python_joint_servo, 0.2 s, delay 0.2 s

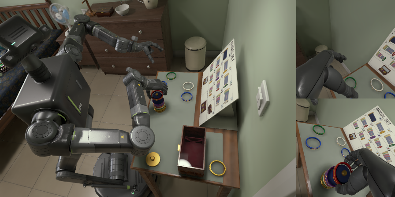R joints 67 4 -84 102 33 -87 71, 400 131 131, 0 0 -100, 92 38 1, 66, tips 15 5 124, 21 85 126, 4 86 126, -12 80 122, -27 83 109. L joints 32 90 -50 132 18 -56 137, 441 374 202, 57 -35 -74, -58 -81 -8, 94, tips 15 8 124, 23 -101 126, 7 -101 125, -9 -40 66, -21 -39 60. Torso joints 337. Camera 430 -557 915, -8 64 -76, 98 -9 -18
right.servo_j([1.177, 0.071, -1.463, 1.785, 0.567, -1.511, 1.242])
right.gripper.move(0.066)
right.move_thumb(0.015, 0.005, 0.124)
right.move_index(0.021, 0.085, 0.126)
right.move_middle(0.004, 0.086, 0.126)
right.move_ring(-0.012, 0.080, 0.122)
right.move_little(-0.027, 0.083, 0.109)
left.servo_j([0.561, 1.562, -0.878, 2.301, 0.307, -0.980, 2.395])
left.gripper.move(0.094)
left.move_thumb(0.015, 0.008, 0.124)
left.move_index(0.023, -0.101, 0.126)
left.move_middle(0.007, -0.101, 0.125)
left.move_ring(-0.009, -0.040, 0.066)
left.move_little(-0.021, -0.039, 0.060)
torso.move(0.337)

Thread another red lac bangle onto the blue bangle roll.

right.servo_j([1.127, 0.077, -1.525, 1.743, 0.503, -1.438, 1.264])
right.gripper.move(0.050)
right.move_thumb(0.015, 0.008, 0.124)
right.move_index(0.021, 0.083, 0.126)
right.move_middle(0.004, 0.085, 0.126)
right.move_little(-0.028, 0.083, 0.109)
left.servo_j([0.561, 1.563, -0.878, 2.301, 0.308, -0.980, 2.395])
left.move_thumb(0.015, 0.008, 0.125)
left.move_index(0.023, -0.101, 0.125)
left.move_middle(0.007, -0.102, 0.125)
left.move_little(-0.021, -0.039, 0.059)
